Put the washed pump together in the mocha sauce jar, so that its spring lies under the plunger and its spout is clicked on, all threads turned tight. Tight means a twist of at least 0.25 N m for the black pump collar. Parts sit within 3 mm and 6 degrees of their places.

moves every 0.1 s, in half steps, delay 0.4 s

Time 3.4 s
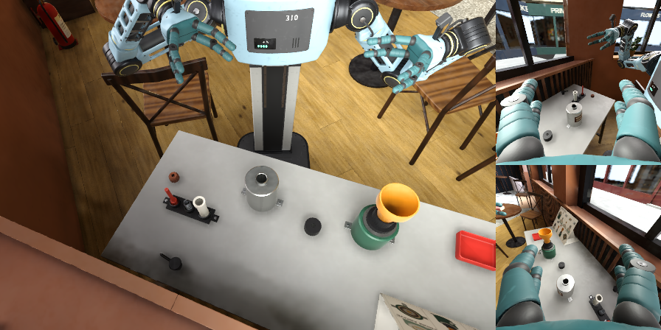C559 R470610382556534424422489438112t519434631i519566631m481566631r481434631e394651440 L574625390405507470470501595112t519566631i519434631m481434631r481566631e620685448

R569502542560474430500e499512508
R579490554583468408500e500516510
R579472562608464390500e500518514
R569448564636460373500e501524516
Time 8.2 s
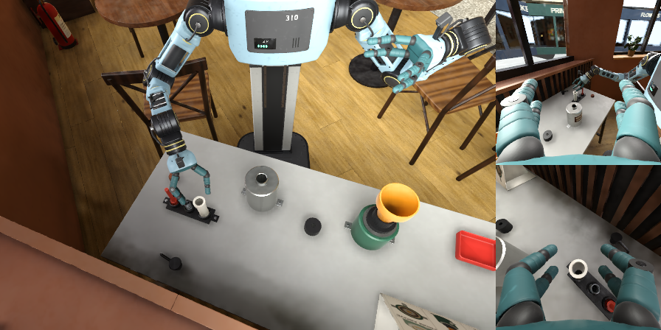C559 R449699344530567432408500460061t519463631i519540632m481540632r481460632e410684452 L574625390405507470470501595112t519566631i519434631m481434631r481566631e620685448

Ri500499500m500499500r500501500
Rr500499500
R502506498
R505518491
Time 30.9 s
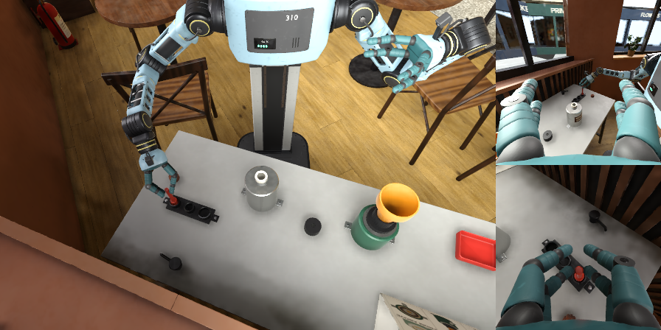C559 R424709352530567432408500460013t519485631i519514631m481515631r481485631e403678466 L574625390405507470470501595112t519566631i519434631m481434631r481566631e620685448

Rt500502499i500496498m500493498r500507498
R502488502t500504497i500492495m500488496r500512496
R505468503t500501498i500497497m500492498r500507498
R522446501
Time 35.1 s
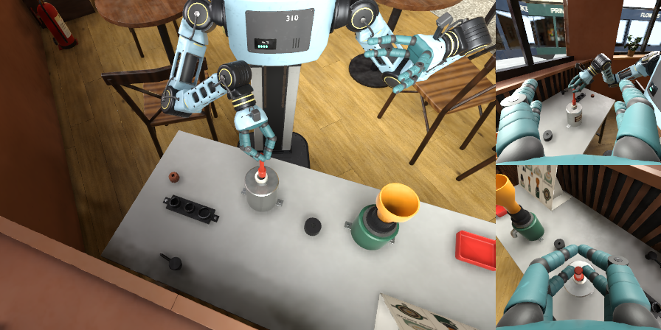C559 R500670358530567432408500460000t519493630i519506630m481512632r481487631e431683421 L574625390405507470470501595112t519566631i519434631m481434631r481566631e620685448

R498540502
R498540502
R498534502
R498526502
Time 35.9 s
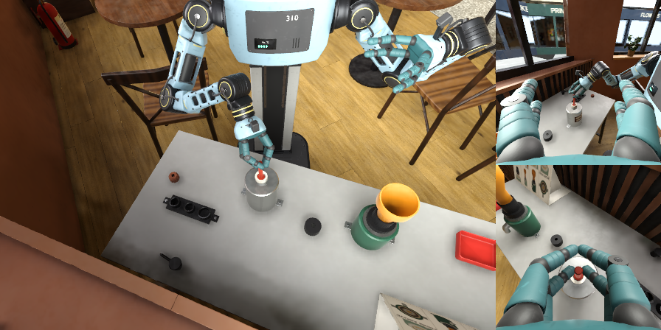C559 R499681357530567432408500460000t519493630i519506630m481512632r481487631e428686428 L574625390405507470470501595112t519566631i519434631m481434631r481566631e620685448

hold
Rt500498500i500501500m500497498r500503499
Rt500492500i500508500m500503499r500497499
Rt500488501i500513501m500507500r500493500
Rm500507500r500493500
hold
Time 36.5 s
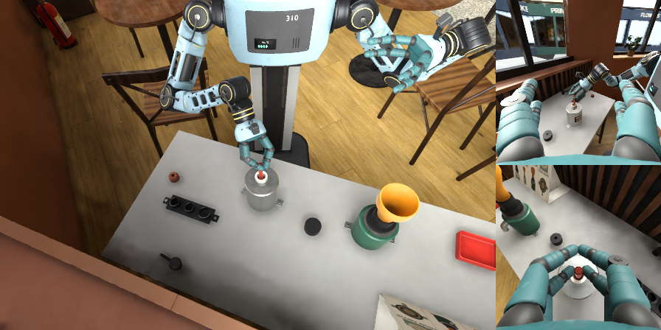C559 R500683358530567432408500460000t519493630i519506630m481512632r481487631e428687429 L574625390405507470470501595112t519566631i519434631m481434631r481566631e620685448

hold
Rt500499500m500501500
R498496500
R498476500500506500500e507490483
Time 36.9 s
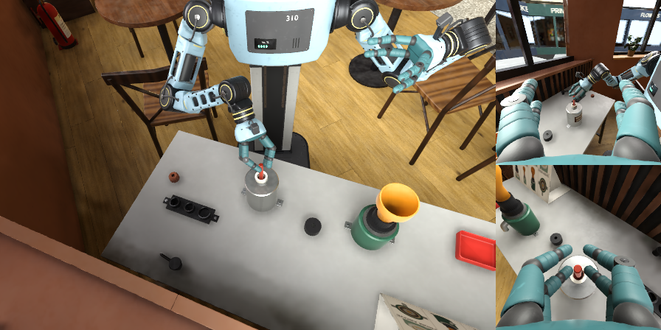C559 R499683358530567432408500460018t519483631i519516631m481518631r481482631e428687429 L574625390405507470470501595112t519566631i519434631m481434631r481566631e620685448

R495450497500512500500e517482465
R485418484498518500500
R474396474500522500500
R453386469500528500500
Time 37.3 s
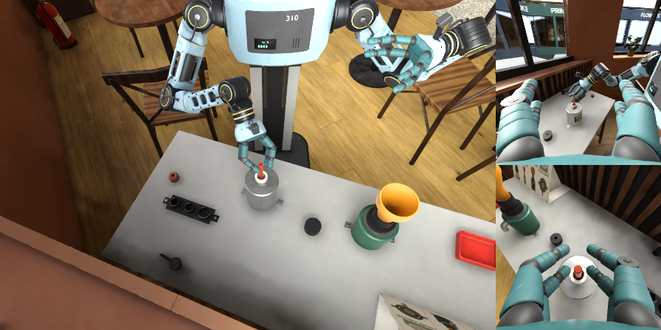C559 R499683358530567432408500460023t519480631i519519631m481520631r481480631e428687429 L574625390405507470470501595112t519566631i519434631m481434631r481566631e620685448

R431388474500532500500
R405402489498534500500
R386420506498534502500e465460483
R372438522498530502500e426454506
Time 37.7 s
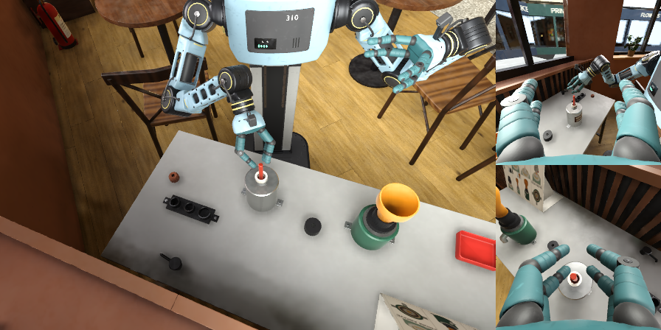C559 R498672355524567430405500468023t519480631i519520631m481520631r481480631e431683422 L574625390405507470470501595112t519566631i519434631m481434631r481566631e620685448

R365452531500528502500e393442525
R362462536500526500500e374432546
R363466540500526500500e369424565
R370470539500526500500e373418581
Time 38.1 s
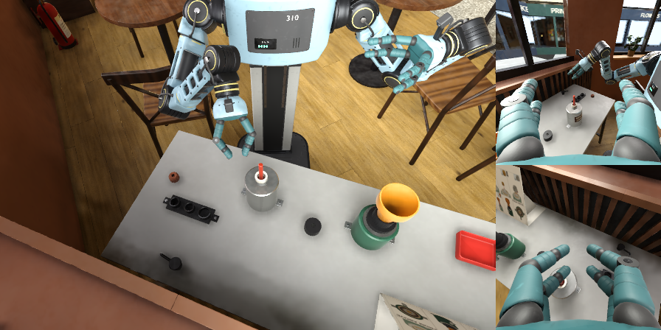C559 R484656352511567426401500485023t519480631i519520631m481520631r481480631e432676415 L574625390405507470470501595112t519566631i519434631m481434631r481566631e620685448

R382472537500524502500e388414589
R402478532502520502500e418430580
R423482526502516500500e446452565
R452488518502510500500
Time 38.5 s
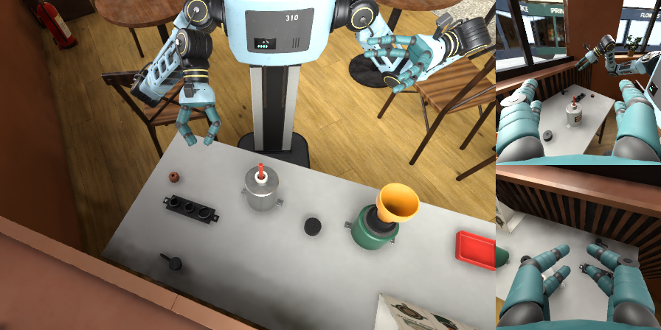C559 R462649357500566425400500500023t519480631i519520631m481520631r481480631e413666421 L574625390405507470470501595112t519566631i519434631m481434631r481566631e620685448

hold
hold
hold
R498500502
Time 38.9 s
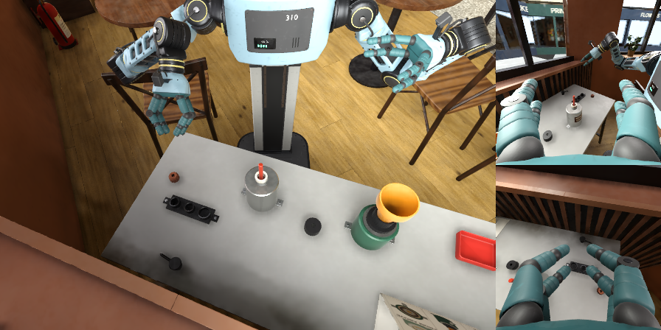C559 R443644363490567426401500513023t519480631i519520631m481520631r481480631e398654434 L574625390405507470470501595112t519566631i519434631m481434631r481566631e620685448

hold
hold
hold
L498498502
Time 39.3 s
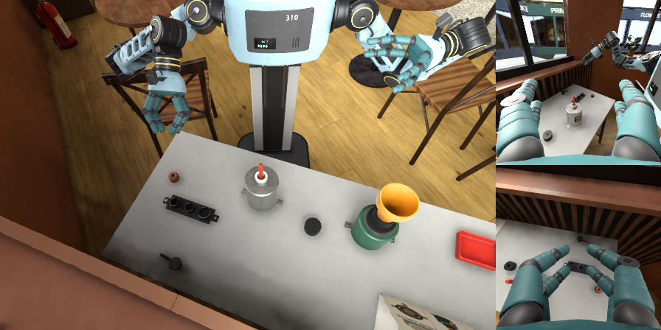C559 R442644363489567427401500515023t519480631i519520631m481520631r481480631e396653436 L574625390405507470470501595112t519566631i519434631m481434631r481566631e620685448

L494494503505502503500
L488486502510502511500
L478474501520506521500
L468462501531508531500
L460450502543514540500
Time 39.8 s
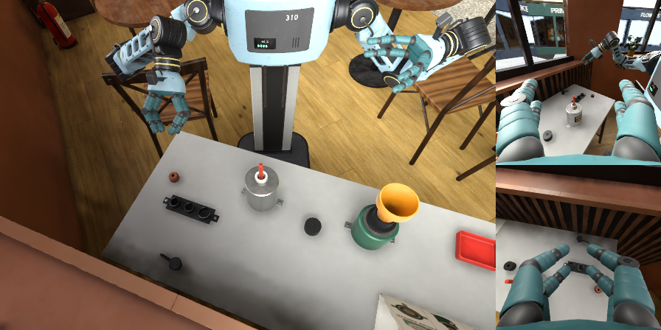C559 R441644363489567427401500515023t519480631i519520631m481520631r481480631e396653437 L574625390405507470470501595112t519566631i519434631m481434631r481566631e620685448

L454440503556520548500
L450430504570526556500
L448422502583532564500
L447418500598540569500
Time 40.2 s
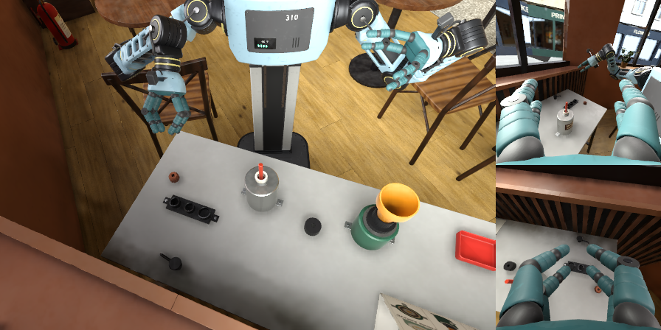C559 R441644363489567427401500515023t519480631i519520631m481520631r481480631e396653437 L571622390404501473473489596112t519566631i519434631m481434631r481566631e620684447

L450414494613550573500
L455416487626562577500
L462422476638572577500
L465434461648580580500e498492476
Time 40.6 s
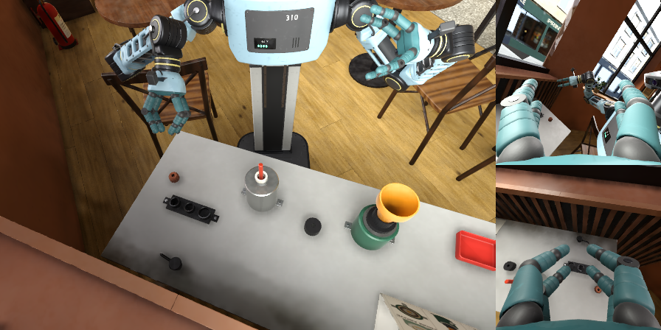C559 R441644363489567427401500515023t519480631i519520631m481520631r481480631e396653437 L562609390404477484499444583112t519566631i519434631m481434631r481566631e620683444

L467450446659590580500e496492474
L465470431665596581500e494494473
R500498502 L463494417669600583500e496490474
L457524406672600586500
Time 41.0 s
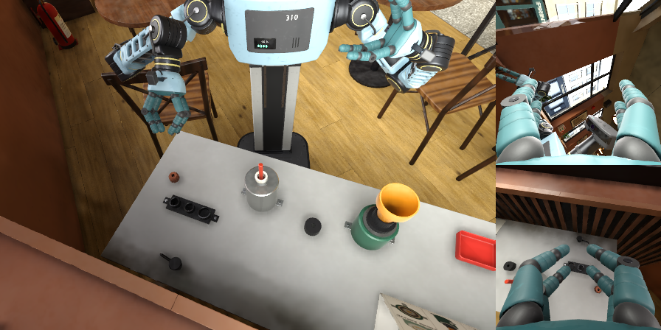C559 R441644363489567427401500515023t519480631i519520631m481520631r481480631e396653437 L555594388415448489550415520112t519566631i519434631m481434631r481566631e621681441

L450554403674598590500
L442586402677592591500e501486478
L437620409677582593500e505482479
L435646421675568594500e507480479
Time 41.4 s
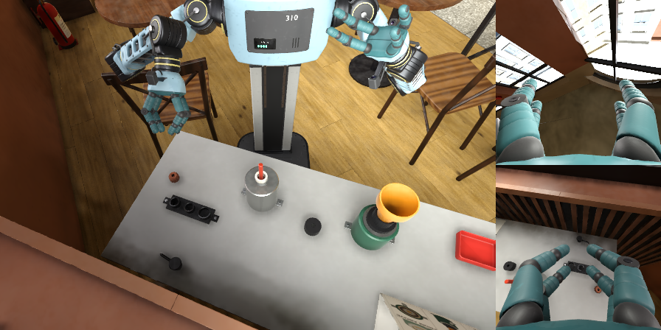C559 R441644363489567427401500515023t519480631i519520631m481520631r481480631e396653436 L549589375434431471562472427112t519566631i519434631m481434631r481566631e620680436

L436670439673552592500e507480479
L439686461668534589500e505480479
L447696484661518582500e505478481
L459694507651502573500e505478481
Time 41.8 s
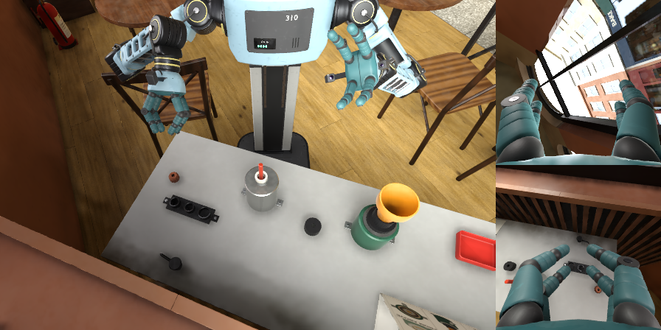C559 R441644363489567427401500515023t519480631i519520631m481520631r481480631e396653436 L540603359444445438506572431112t519566631i519434631m481434631r481566631e619678432

L470686525640490565500e503480479
L480672542626478555500e499484478
L490654552612470545500e497486478
L499636557599466537500e495488481
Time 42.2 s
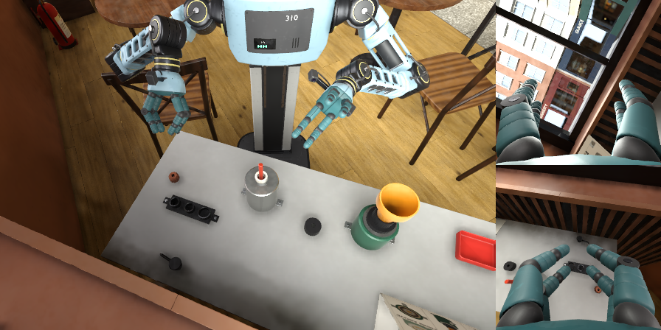C559 R441644363489567427401500515023t519480631i519520631m481520631r481480631e396653436 L530634351447489416454587518112t519566631i519434631m481434631r481566631e619676429

L505614558584464529500e495490483
L508594553570466521500e496492485
L512574549557470513500e494492487
L511556541544474509500e494494487
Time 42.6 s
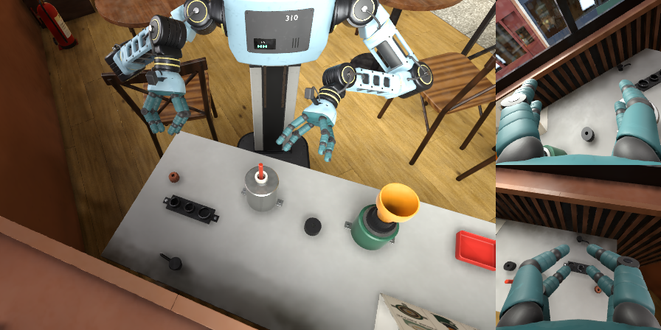C559 R441644363489567427401500515023t519480631i519520631m481520631r481480631e396653436 L527660356452528417430545556112t519566631i519434631m481434631r481566631e619674427

L509540531531480505500e494496489
L507526519519486503500
hold
L503504506
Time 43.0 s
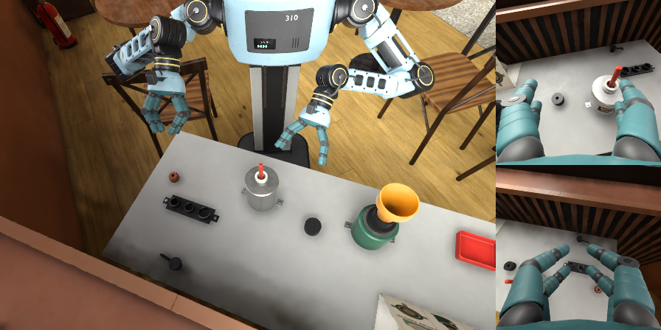C559 R441644363489567427401500515023t519480631i519520631m481520631r481480631e396653436 L528680366462558428414507551112t519566631i519434631m481434631r481566631e619673425

L501500504502500500500
hold
hold
L502500500t500499500i500501500m500501500r500499500
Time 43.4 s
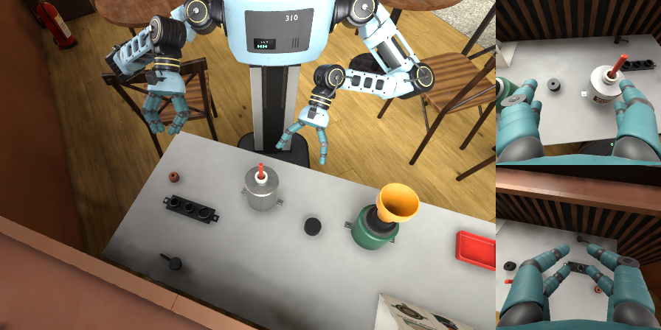C559 R441644363489567427401500515023t519480631i519520631m481520631r481480631e396653436 L529684369466564431410500544112t519566631i519434631m481434631r481566631e619672424

L506512485t500488500i500512500m500512500r500488500
L511528468
L516546447t500489500i500511500m500511500r500489500
L521560430t500489499i500511499m500511499r500490499
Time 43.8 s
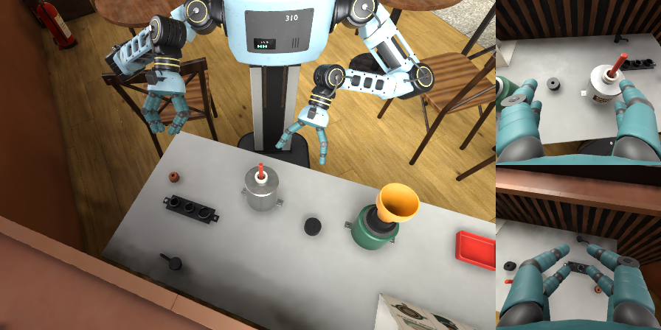C559 R441644363489567427401500515023t519480631i519520631m481520631r481480631e396653436 L529684369466565432410500544112t519566631i519434631m481434631r481566631e618672424

L525572417t500489500i500511500m500511500r500489500e503502508
L526580411t500489500i500511500m500511500r500489500e498504502
L528582408t500495500i500505500m500505500r500495500e491506497
L526580411t500496500i500505500m500505500r500496500e485510492
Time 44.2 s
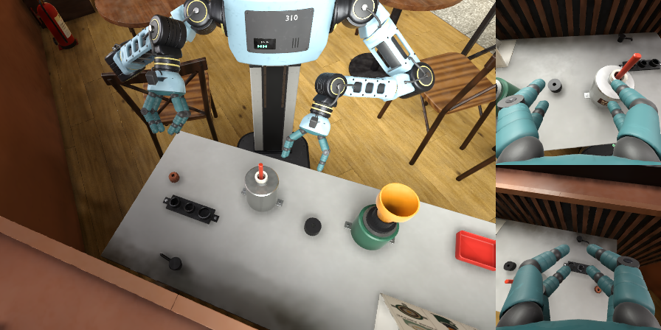C559 R441644363489567427401500515023t519480631i519520631m481520631r481480631e396653436 L531689363466565432410500544091t519553631i519446631m481446631r481554631e619673425

L525574417r500497500e482510489
L523570426t500491499i500514499m500514499r500486499
L520562436t500497500i500505500m500505500r500495500
L518554445t500501500i500499500m500499500r500501500
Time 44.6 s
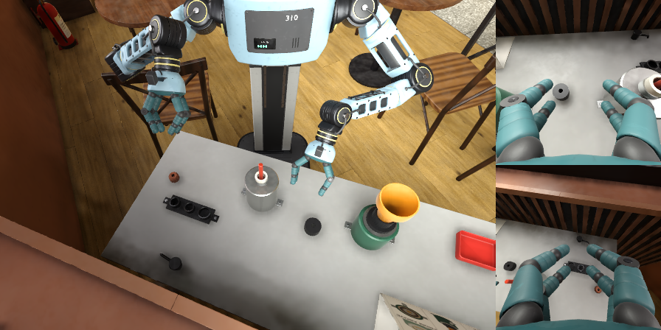C559 R441644363489567427401500515023t519480631i519520631m481520631r481480631e396653436 L535702348466565432410500544069t519542631i519456631m481456631r481544631e619673425

L513546457i500495500m500495500r500505500
L509538468t500503500
L505530483
L503522493
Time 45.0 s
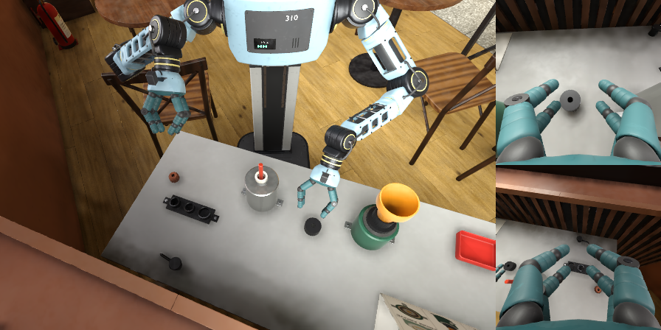C559 R441644363489567427401500515023t519480631i519520631m481520631r481480631e396653436 L538714336466565432410500545056t519536631i519464631m481464631r481536631e615675423

L502514500
L500506502
hold
hold
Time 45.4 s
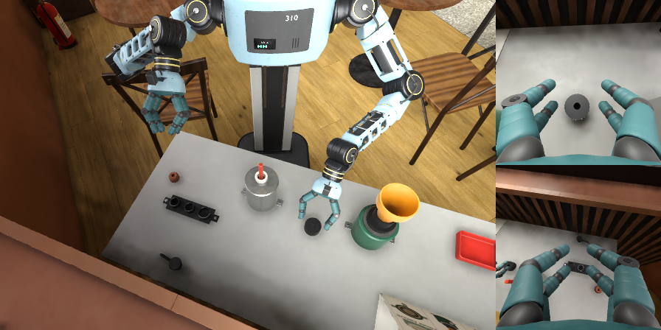C559 R441644363489567427401500515023t519480631i519520631m481520631r481480631e396653436 L540720330466565432410500544064t519540631i519460631m481460631r481540631e612677422

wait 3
L503498504
hold
hold
L500498502
hold
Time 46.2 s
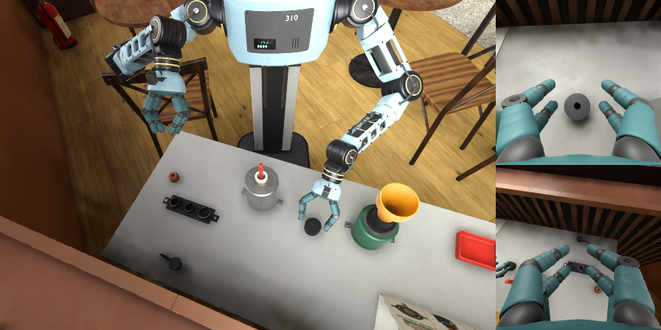C559 R441644363489567427401500515023t519480631i519520631m481520631r481480631e396653436 L540721330466565432410500544064t519540631i519460631m481460631r481540631e612677422

hold
L499514496
L499532492
L499546492
L499550494
L500542498e486510498
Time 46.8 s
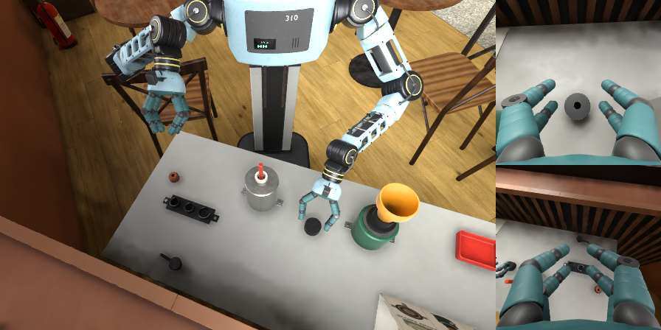C559 R441644363489567427401500515023t519480631i519520631m481520631r481480631e396653436 L540721330466565432410500544064t519540631i519460631m481460631r481540631e612677422

L500534502e489506498
L500520502
hold
L500502502
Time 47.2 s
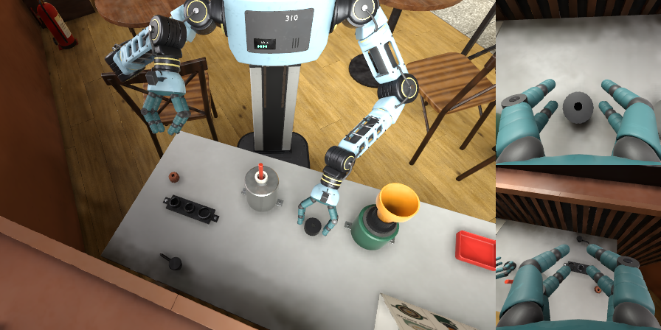C559 R441644363489567427401500515023t519480631i519520631m481520631r481480631e396653436 L539729329466565432410500545064t519540631i519460631m481460631r481540631e609679422

hold
hold
Lt500495500i500505500m500505500r500495500
hold
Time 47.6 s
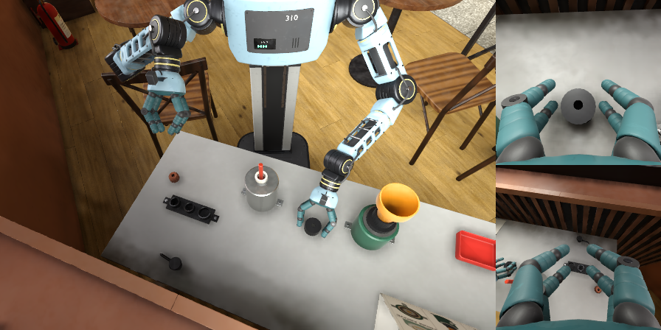C559 R441644363489567427401500515023t519480631i519520631m481520631r481480631e396653436 L539732329466565432410500544064t519540631i519460631m481460631r481540631e608680422

Lt500495500i500505500m500505500r500495500
Lt500495500i500505500m500505500r500495500
Lt500495500i500505500m500505500r500495500
Lt500498500i500503500m500503500r500497500
Lt500495499i500509499m500509499r500491499
Lt500492499i500513498m500514498r500486498
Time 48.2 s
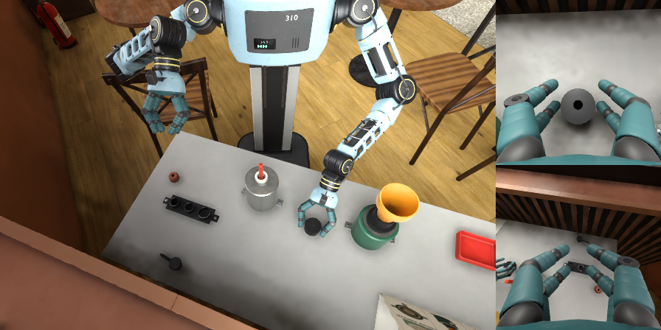C559 R441644363489567427401500515023t519480631i519520631m481520631r481480631e396653436 L539732329466565432410500544055t519535631i519464631m481464631r481536631e608680422

L500486502m500514497r500486497
L500464502t500503501i500496501m500501500r500499500
L501434504r500499500
L497406505r500498500
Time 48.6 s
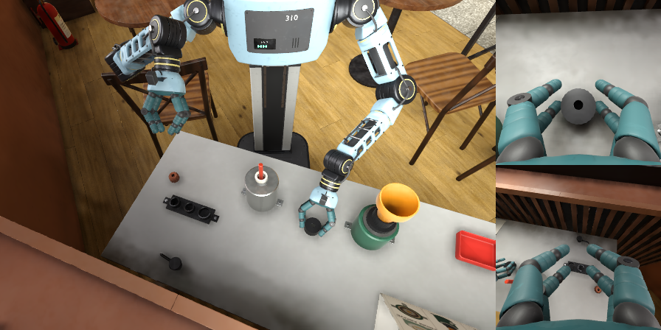C559 R441644363489567427401500515023t519480631i519520631m481520631r481480631e396653436 L539732329466565432410500544043t519530631i519471631m481468631r481533631e608680422

L491384509t500502500m500502500
L484372513i500498500m500503500r500497500e519462479
L477366520r500496500e514460475
L468368525m500504500e504464471
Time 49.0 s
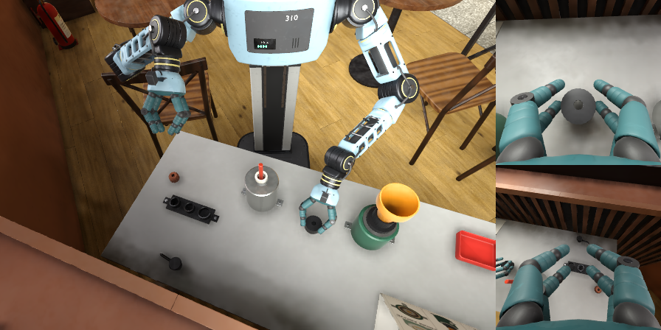C559 R441644363489567427401500515023t519480631i519520631m481520631r481480631e396653436 L539726329466565432410500544042t519530631i519472631m481467631r481533631e610679422

L455374535e491472469
L442382544e478478463
L429394552m500505499r500496499e465484459
L416406560r500495499e450488455
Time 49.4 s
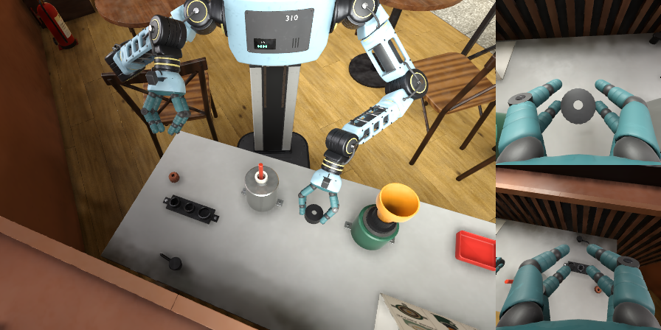C559 R441644363489567427401500515023t519480631i519520631m481520631r481480631e396653436 L537708330466565432410500544046t519531631i519469631m481467631r481533631e613674419

L407420567
L402432572m500505499
L402442572m500506499r500495499
L406452570
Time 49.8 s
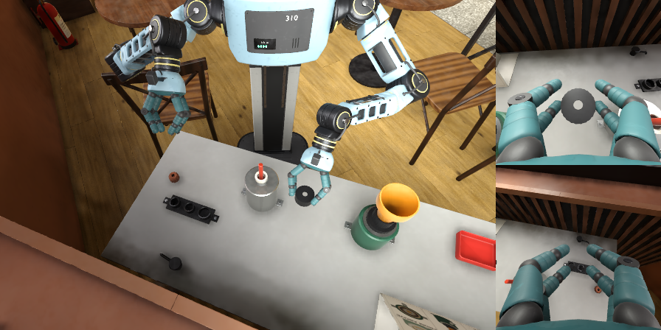C559 R441644363489567427401500515023t519480631i519520631m481520631r481480631e396653436 L527687338466565432410500544046t519531631i519469631m481467631r481533631e611669414

L415466564r500494499e424494469
L426484556m500506499e434496478
L446504543
L468524525m500507499r500493499
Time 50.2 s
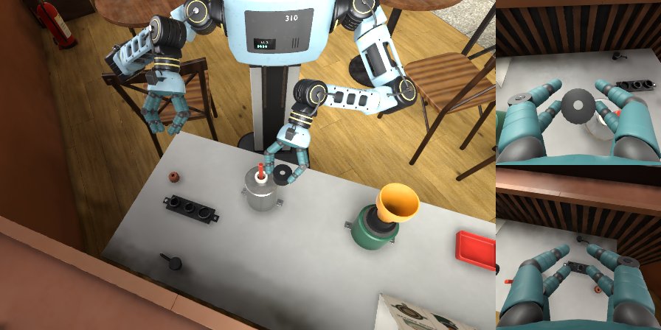C559 R441644363489567427401500515023t519480631i519520631m481520631r481480631e396653436 L511676349466565432410500544046t519531631i519469631m481468631r481532631e600669407

L486532512
L499532504
L503522504
Lm500508499
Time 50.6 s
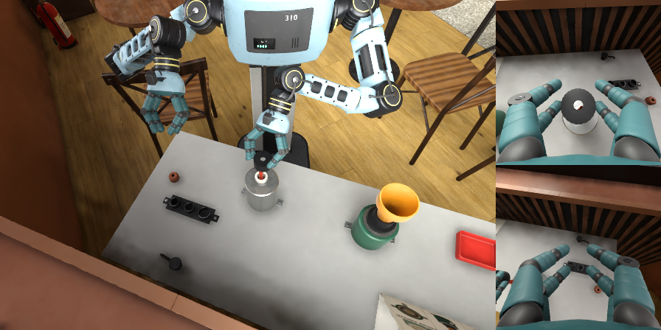C559 R441644363489567427401500515023t519480631i519520631m481520631r481480631e396653437 L499674357467565432410500544046t519531631i519469631m481468631r481532631e588668403

Lr500492499
hold
hold
L502508502m500508499
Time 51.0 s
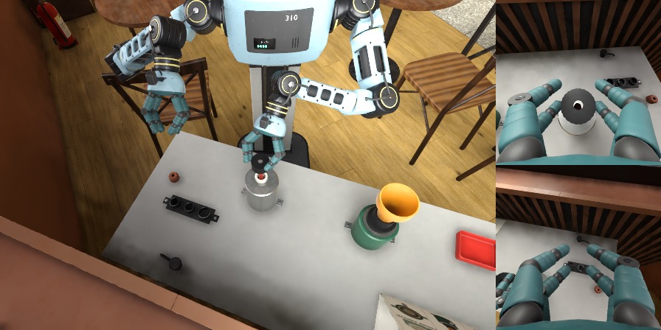C559 R441644363489567427401500515023t519480631i519520631m481520631r481480631e396653436 L498679358466565432410500544046t519531631i519469631m481468631r481532631e587671404

L504518501r500491499
L504528501
L504536501m500509499
L502548502e512514512
L502558502r500491499e514516514
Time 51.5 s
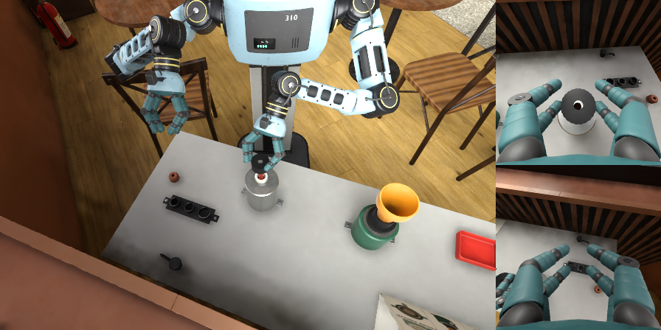C559 R441644363489567427401500515023t519480631i519520631m481520631r481480631e396653437 L498679358466565432410500544046t519531631i519469631m481468631r481532631e587671404

L502562502
L504558501m500510498
L502546502r500490499
L502534502
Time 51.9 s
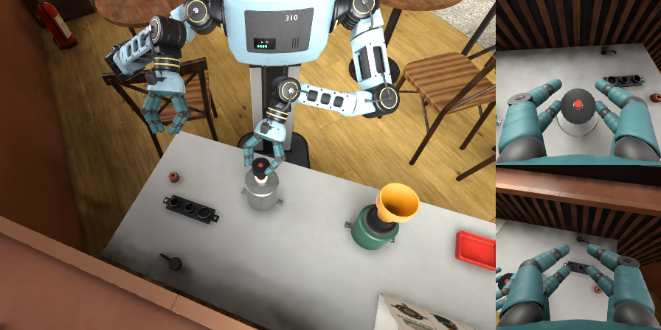C559 R441644363489567427401500515023t519480631i519520631m481520631r481480631e396653437 L498685358466565432410500544046t519531631i519469631m481468631r481532631e589673406

L502520502
hold
hold
Lm500510498r500489498
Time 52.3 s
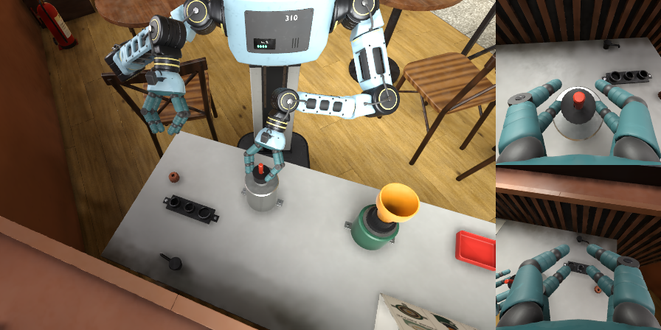C559 R441644363489567427401500515023t519480631i519520631m481520631r481480631e396653436 L499694358466565432410500544046t519531631i519469631m481468631r481532631e590676409

hold
Lm500511498
Lt500508500i500492500m500502499r500498499
Lm500500499r500499499
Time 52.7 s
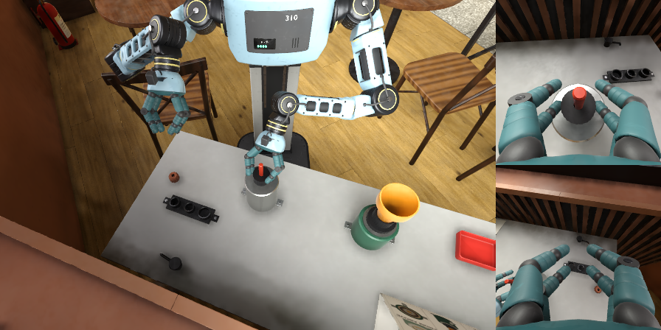C559 R441644363489567427401500515023t519480631i519520631m481520631r481480631e396653436 L499697358466565432410500544046t519531631i519469631m481468631r481532631e591677409

Lm500499500r500500499
Lm500499500r500501499
Lm500498500r500502500
Lm500497500r500503500
L502500502508498499500m500496500r500504500
L502502502521494493500m500496500r500504500
L500502502537488488500
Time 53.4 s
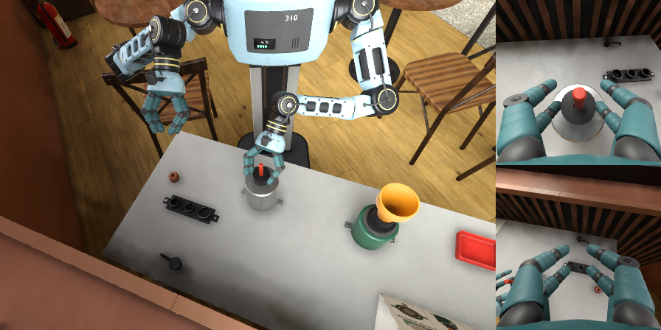C559 R441644363489567427401500515023t519480631i519520631m481520631r481480631e396653436 L499697358466565432410500544061t519539631i519461631m481466631r481534630e591677409

L501502504550482484500e440476469
L501502504560480480500
L501502504564478480500
L503502504564478480500
L503502504564478480500
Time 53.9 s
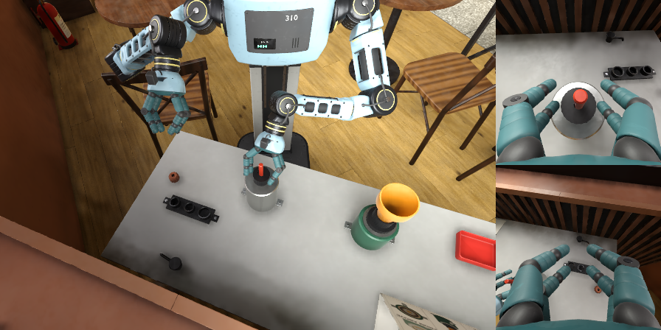C559 R441644363489567427401500515023t519480631i519520631m481520631r481480631e396653436 L499698358470572437409499542061t519539631i519461631m481462631r481538631e588677408

L503502504562480480500
L501502504558482481500
L501502504544486487500
L501500506527490492500
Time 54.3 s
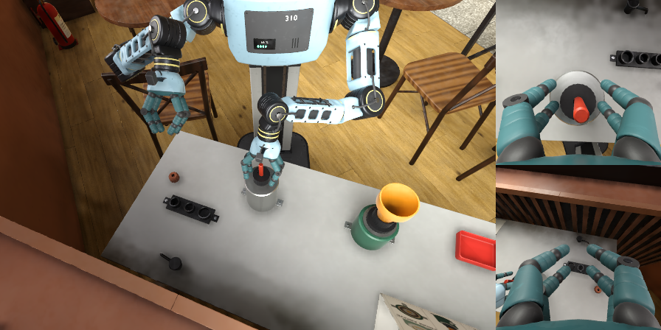C559 R441644363489567427401500515023t519480631i519520631m481520631r481480631e396653436 L499699358485592463404497529061t519539631i519461631m481462631r481538631e576672403

hold
hold
L504500501
hold
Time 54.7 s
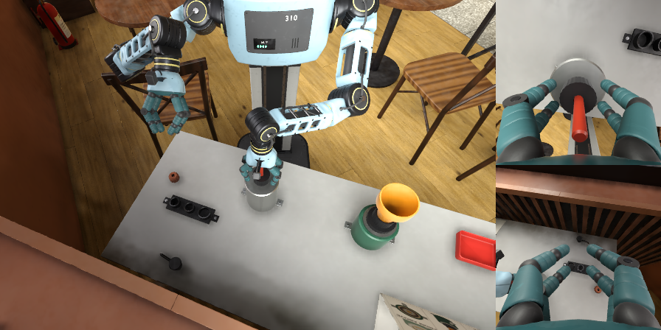C559 R441644363489567427401500515023t519480631i519520631m481520631r481480631e396653436 L499700359498600495402499518061t519539631i519461631m481462631r481538631e563666401

hold
hold
hold
hold
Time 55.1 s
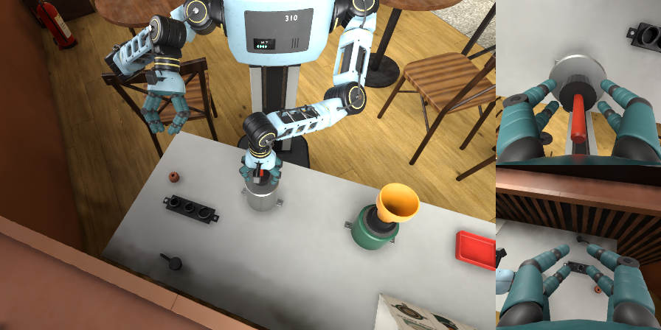C559 R441644363489567427401500515023t519480631i519520631m481520631r481480631e396653436 L499700360500600500401500516061t519539631i519461631m481462631r481538631e561665400

hold
Lt500488500i500512500m500512501r500488501
hold
Lt500489500i500512500m500511500r500489500
Lt500492498i500513497m500513497r500487497
Lt500498500i500503500m500503500r500497500
Lt500496499i500507498m500508498r500492498
